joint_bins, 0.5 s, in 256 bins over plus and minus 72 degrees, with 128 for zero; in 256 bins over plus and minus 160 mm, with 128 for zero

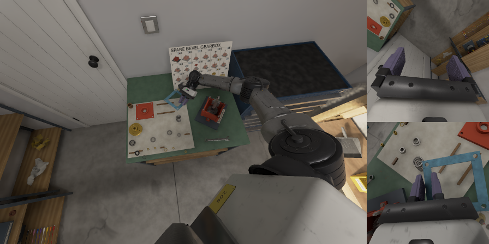R joints 38 50 -57 67 -62 73 -101, 500 -332 934, -9 77 -63, 99 10 -1, 18. L joints -23 135 28 92 130 -87 21, 486 395 1433, 0 0 -100, 0 100 0, 94. Torso joints 583. Base. Head -45 68. Camera 200 -40 1627, 26 -26 -93, -71 -71 0

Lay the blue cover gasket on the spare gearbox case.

121 160 131 163 138 129 129 26 128 128 128 128 128 128 128 255 128 128 128 128 128 128
